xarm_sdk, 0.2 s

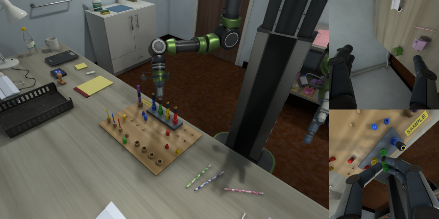R 395 -385 149, -5 -2 -100, -75 -66 5, 7, tips 0 -12 145, 12 11 146, -12 13 147. L 546 222 406, 86 0 -51, -51 0 -86, 126, tips 0 75 145, 12 -74 147, -12 -74 147. Base. Camera 1047 142 775, -60 -46 -65, -60 80 -1
right.set_servo_cartesian([394.9, -384.6, 148.9, 177.1, 1.3, -48.6])
right.set_gripper_position(46)
right.move_thumb(0.0, -12.1, 145.0)
right.move_index(11.5, 10.8, 145.9)
right.move_middle(-11.5, 12.6, 146.8)
left.set_servo_cartesian([545.7, 222.1, 405.6, -120.8, 0.0, -89.9])
left.set_gripper_position(850)
left.move_thumb(0.0, 75.2, 145.4)
left.move_index(11.5, -74.1, 146.5)
left.move_middle(-11.5, -74.1, 146.5)
base.move(0.0, 0.0, 0.0)

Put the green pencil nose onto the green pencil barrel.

right.set_servo_cartesian([394.8, -386.6, 147.9, 177.1, 1.1, -80.0])
right.set_gripper_position(0)
right.move_thumb(0.0, -6.3, 142.9)
right.move_index(11.5, 6.6, 144.4)
right.move_middle(-11.5, 6.3, 144.5)
left.set_servo_cartesian([545.8, 222.1, 405.6, -120.8, 0.0, -89.9])
base.move(0.2, 0.0, 0.0)
